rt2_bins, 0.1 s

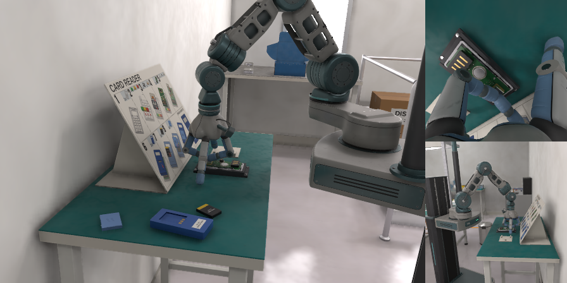R 457 163 14, 3 -6 -100, 92 39 0, 0, tips 0 -7 127, 120 0 142, 0 8 127, -120 0 142. Base. Camera -94 1029 429, 50 -81 -32, -84 -54 3

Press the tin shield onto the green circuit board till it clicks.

0 128 127 126 128 128 128 255 128 128 128 128 128 128 128 128 128 128 128 128 128 128 128
